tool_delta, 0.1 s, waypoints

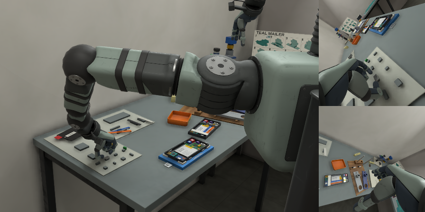R 289 216 1161, 0 100 0, -9 0 100, 81, tips 13 -10 103, 18 89 104, 3 90 105, -11 90 102. L -152 601 980, 1 100 0, -61 1 -79, 14, tips 14 -21 91, 14 -58 92, 6 -36 62, -8 -34 56. Base. Camera 618, 2 38 92, 100 -5 0

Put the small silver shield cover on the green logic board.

R499500500500500500500 L500499506500499499493t501495500i501506500m500500500r500500500 B500500500
